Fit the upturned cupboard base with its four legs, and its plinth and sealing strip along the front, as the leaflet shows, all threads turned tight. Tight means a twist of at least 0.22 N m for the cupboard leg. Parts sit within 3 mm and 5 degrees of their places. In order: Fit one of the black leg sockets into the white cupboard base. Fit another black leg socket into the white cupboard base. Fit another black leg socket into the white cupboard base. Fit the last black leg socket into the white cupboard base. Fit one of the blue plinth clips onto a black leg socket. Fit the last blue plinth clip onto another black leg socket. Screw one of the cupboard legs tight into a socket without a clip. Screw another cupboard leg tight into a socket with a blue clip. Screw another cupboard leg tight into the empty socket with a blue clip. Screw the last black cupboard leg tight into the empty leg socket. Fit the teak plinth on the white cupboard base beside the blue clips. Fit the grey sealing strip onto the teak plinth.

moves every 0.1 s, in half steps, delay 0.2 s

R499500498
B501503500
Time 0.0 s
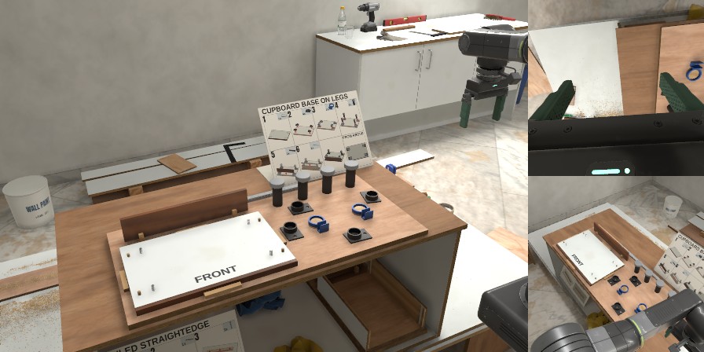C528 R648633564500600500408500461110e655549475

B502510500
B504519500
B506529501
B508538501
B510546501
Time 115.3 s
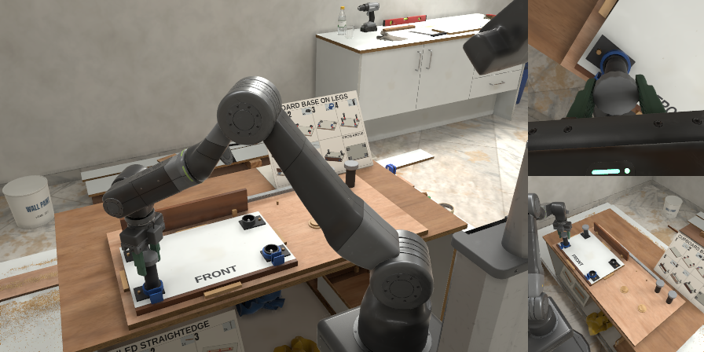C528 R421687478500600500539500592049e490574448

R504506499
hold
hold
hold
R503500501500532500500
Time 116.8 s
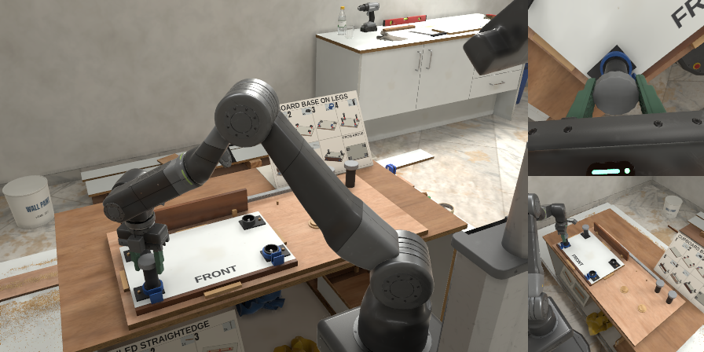C528 R420689478500600501594500465049e489575448

R504500500500620500500
R504500500500618500500
R504500500500618500500
R504500500500618500500
R504500500500618500500
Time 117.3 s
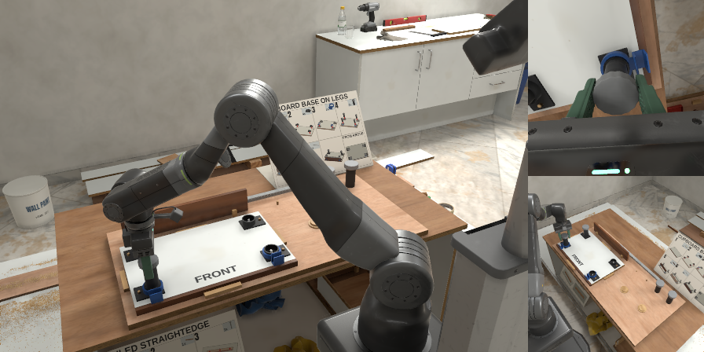C528 R420689478500600501511500401049e489575448

R504500500500618500500
R504500499500620500500
R504500499500620500500
R504500499500618500500
R504500499500618500500
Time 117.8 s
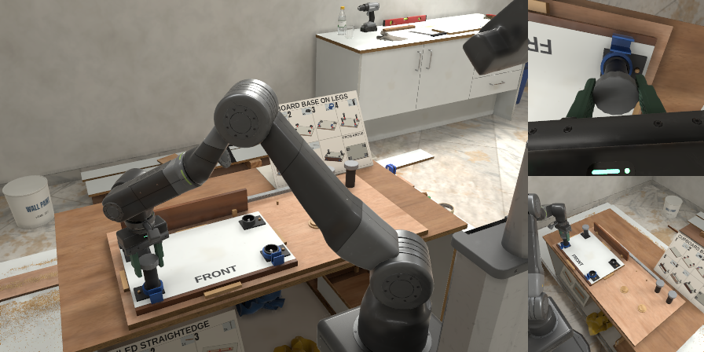C528 R420689478501600500416500446049e489575448

R504500499500618500500
R504500499500618500500
R504500499500618500500
R504500499500620500500
R502500499500616500500
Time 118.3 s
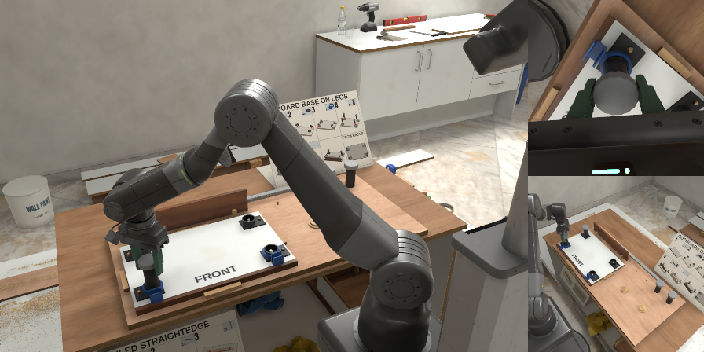C528 R420689478500600500414500551049e489575448

R502500499500602500500
R502500499500582500500
R502500499500548500500
hold
R502500499500502500500
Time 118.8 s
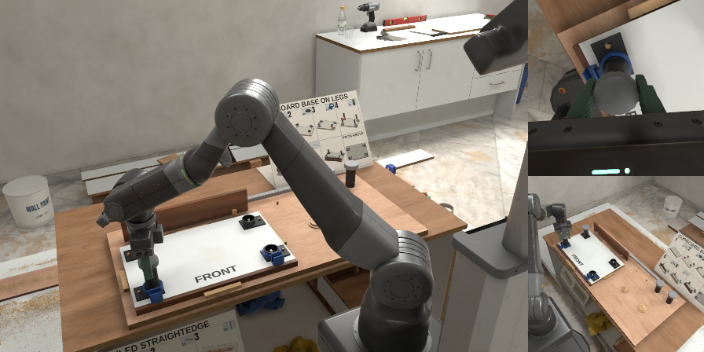C528 R421689478500600500493500600049e489575448

hold
R502500499500500500510
R502500499500500500508
hold
R502500499500498500500
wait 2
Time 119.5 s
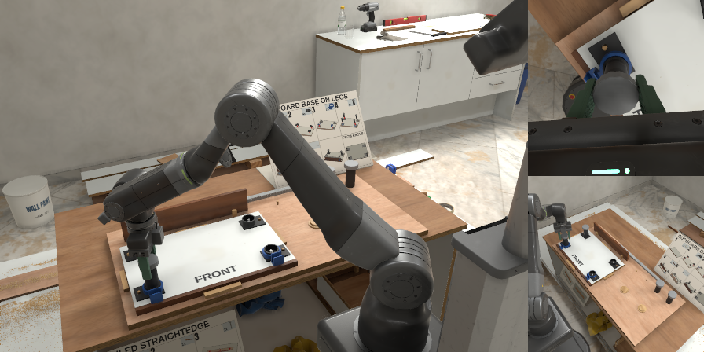C528 R421689478500600500502500600049e489575448

R502496499500494500500
R502496499500466500500
R502498499500434500500
R503498501500408500500
R503498501500392500500
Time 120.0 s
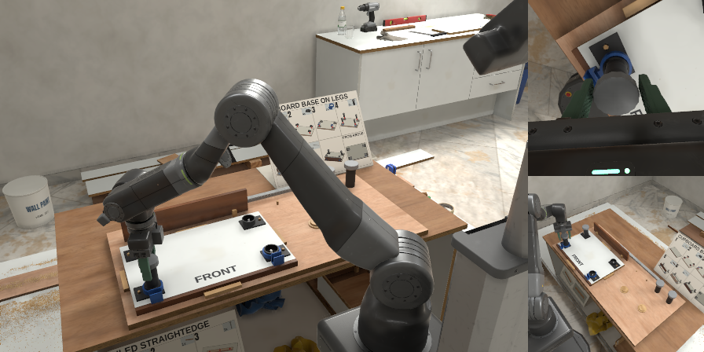C528 R420690478500600500491500600057e489575448

R502498499500384500500
R504498499500382500500
R504498499498380501500
R502498499498380501500
R502500499500382500500
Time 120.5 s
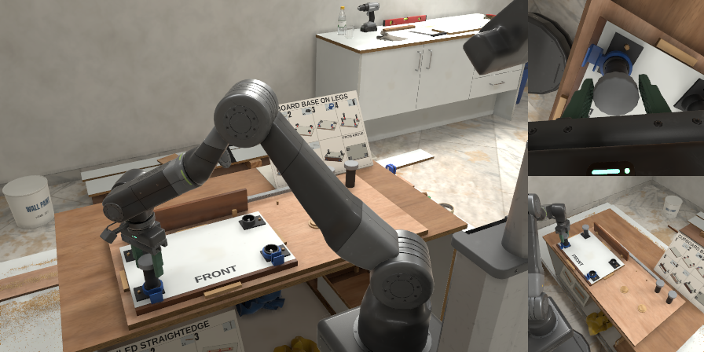C528 R421690478501600500412501547057e489576448

R502500499500382500500
R502498499500382500500
R503498501501382502500
R502498499501382502500
R502498499500382500500
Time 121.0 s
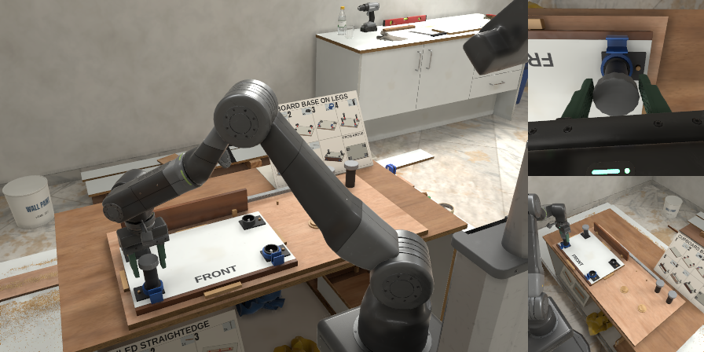C528 R421690478501600500418501442057e488576448

R502498499500382500500
R502498499500382500500
R502498499500380500500
R502498499500380500500
R503498501500382500500
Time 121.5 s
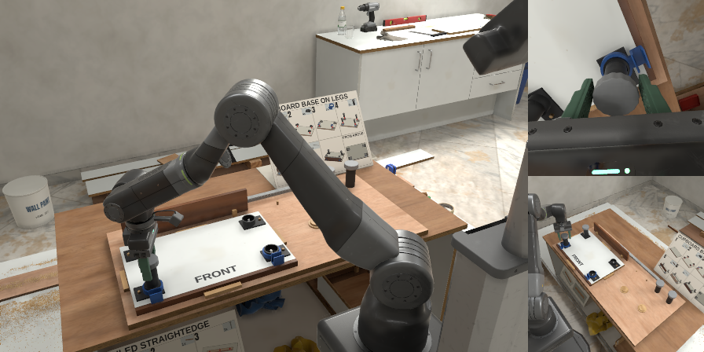C528 R420690478500600500515500401057e489575448

R504498500500382500500
R504498499501382502500
R502498499501382502500
R502498499500382500500
R502500499500382500500
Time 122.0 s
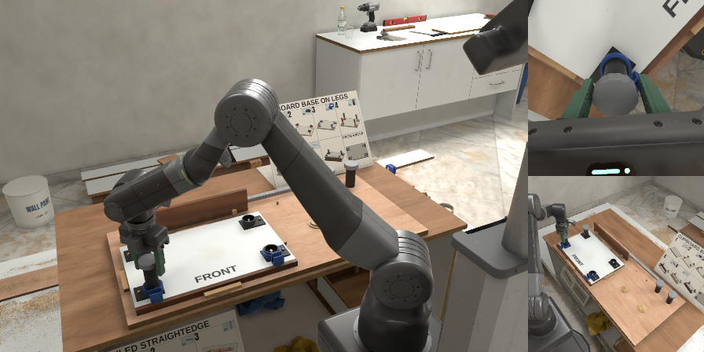C528 R421690478500600500595500469057e489575448

R502498499500382500500
R502498499500384500500
R502498499501398502500
R502498499501418502485
R504498499500452500500
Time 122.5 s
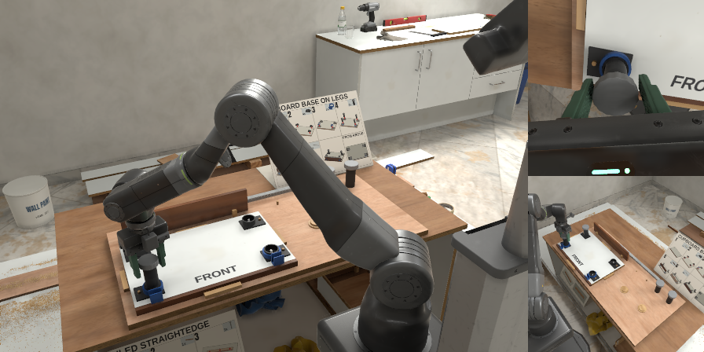C528 R420690478500600500571500571057e489575448

hold
R502498499500498500500
hold
hold
hold
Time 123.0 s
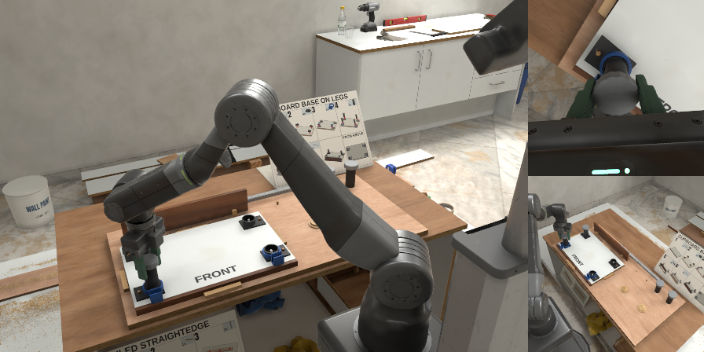C528 R421690478500600500538500592049e489575448

hold
R502498499500532500500
R502498499500568500500
R503498501500596500500
R503498501500610500500
R503498501500616500500
R503498501500618500500
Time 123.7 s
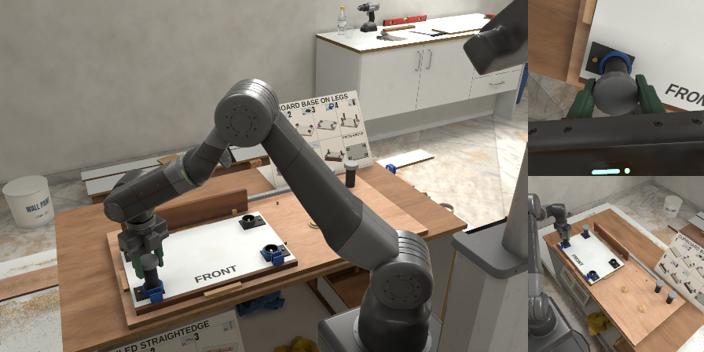C528 R421690478500600500574500568049e489575448

R503498501500618500500
R503498501500618500500
R503498501500620500500
R504498500500620500500
R504498500500618500500
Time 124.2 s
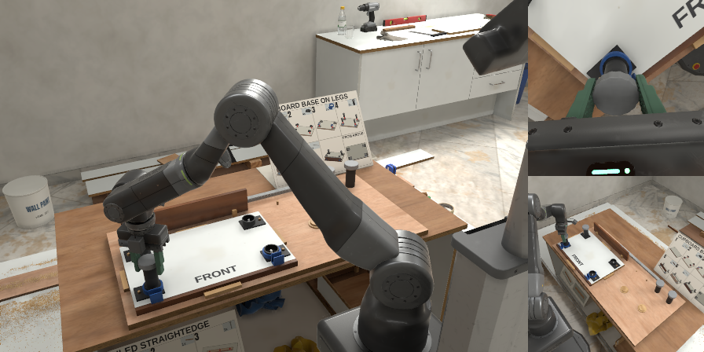C528 R420690478500600500594500466049e489575448

R504498500500618500500
R504498500500618500500
R504498500500618500500
R504498500500620500500
R506498500500620500500
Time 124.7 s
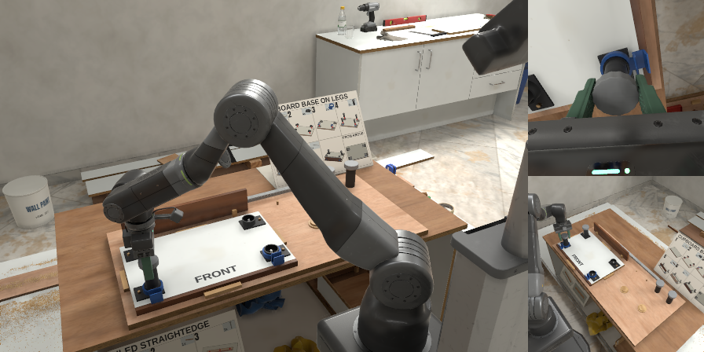C528 R420690478500600500511500401049e489575448

R506498500500618500500
R504498499500618500500
R504498499500618500500
R504498499500618500500
R504498499500620500500
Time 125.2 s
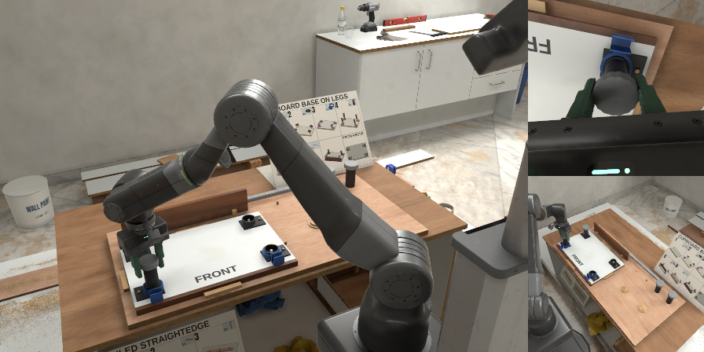C528 R420690478500600500416500446049e489576448

R504498499500620500500
R504498499500618500500
R502498499500618500500
R502498499498618501500
R502498499500616500500
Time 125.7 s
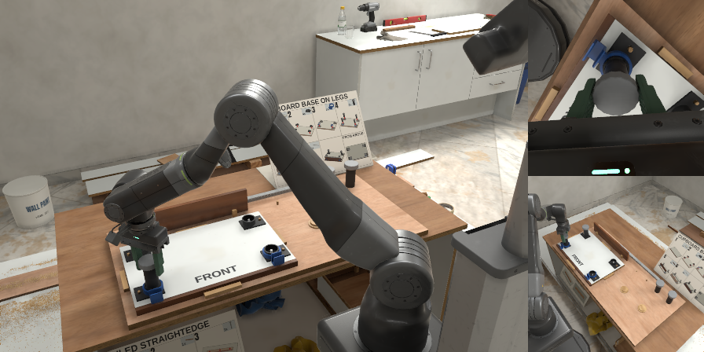C528 R421690478500600500414500551049e489576448

R502498499500602500500
R502498499500582500500
R502498499500548500500
R502498499500518500500
hold
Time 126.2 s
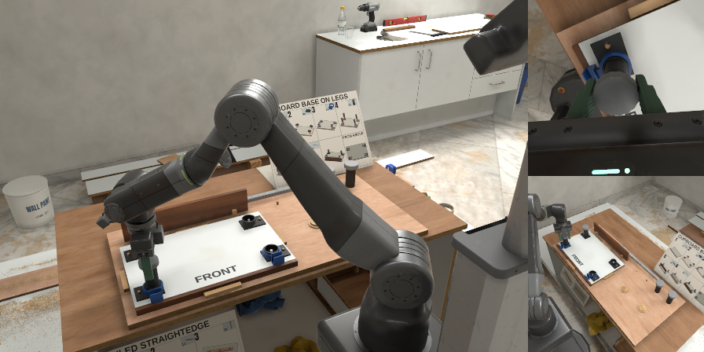C528 R421690478500600500493500600049e489575448

hold
R500498500500500500510
R500498500500500500508
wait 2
R502498499
hold
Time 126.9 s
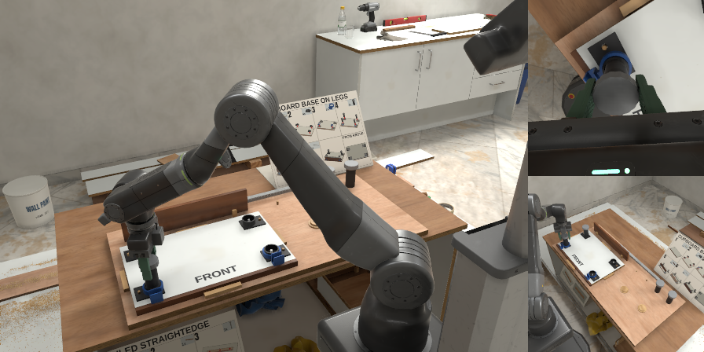C528 R421690478500600500501500600049e489576448

R504498499500494500500
R502498499500466500500
R502498499500434500500
R502498499498408501500
R504498500498392501500
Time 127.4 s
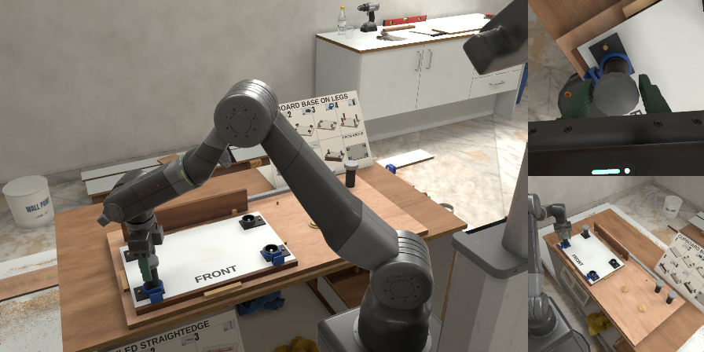C528 R420690478500600500491500600057e488576448

R504498500501384502500
R502498499501380502500
R502498499500380500500
R502498499500382500500
R502498499500382500500
